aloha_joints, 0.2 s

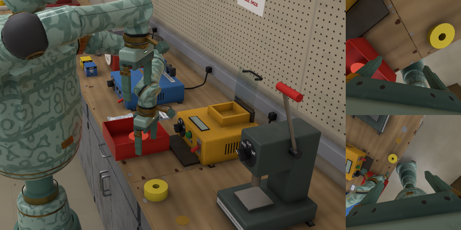R joints 126 11 -101 87 -91 107 -142, 409 -9 424, 0 0 -100, 0 -100 0, 110. L joints 63 51 -83 124 100 -105 106, 331 196 115, -2 -1 -100, 0 -100 1, 110. Torso joints 474. Camera 870 -902 861, -33 83 -46, 92 38 2
[1.099, 0.887, -1.454, 2.171, 1.753, -1.836, 1.853, 1.00, 2.205, 0.200, -1.770, 1.522, -1.583, 1.873, -2.486, 1.00, 0.474]

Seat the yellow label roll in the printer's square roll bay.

[1.141, 0.713, -1.464, 2.022, 1.777, -1.859, 1.884, 1.00, 2.205, 0.201, -1.770, 1.522, -1.583, 1.872, -2.486, 1.00, 0.474]
